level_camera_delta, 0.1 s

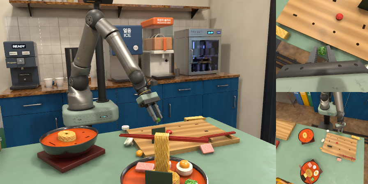R 81 320 1014, 41 82 -40, -70 0 -72, 26. Base. Camera 1224, -1 19 98, 100 3 0

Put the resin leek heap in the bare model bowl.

R483483480500500500474
